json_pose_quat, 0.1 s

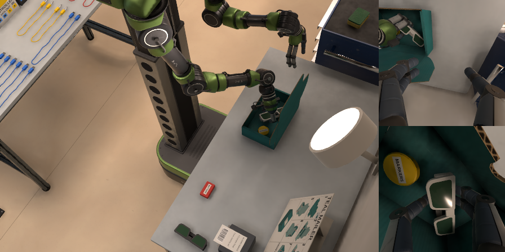R 416 33 21, 1 0 -100, -75 66 -1, 32, tips 0 -24 144, 12 25 146, -12 25 146. L 443 251 230, 23 -21 -95, 7 98 -20, 90, tips 0 54 146, 12 -53 146, -12 -53 147. Base. Camera 821 -954 1832, -34 37 -86, 85 51 -12
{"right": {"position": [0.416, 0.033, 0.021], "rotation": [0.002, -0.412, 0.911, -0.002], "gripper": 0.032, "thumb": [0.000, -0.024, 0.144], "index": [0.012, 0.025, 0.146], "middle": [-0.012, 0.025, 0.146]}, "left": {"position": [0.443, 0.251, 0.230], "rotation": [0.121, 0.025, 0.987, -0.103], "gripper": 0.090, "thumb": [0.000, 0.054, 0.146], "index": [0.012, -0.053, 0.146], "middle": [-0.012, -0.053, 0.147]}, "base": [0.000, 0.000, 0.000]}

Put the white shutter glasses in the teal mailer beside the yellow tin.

{"right": {"position": [0.417, 0.033, 0.022], "gripper": 0.034, "thumb": [0.000, -0.026, 0.144], "index": [0.012, 0.027, 0.146], "middle": [-0.012, 0.027, 0.146]}, "left": {"gripper": 0.091, "thumb": [0.000, 0.055, 0.146], "middle": [-0.012, -0.054, 0.147]}}
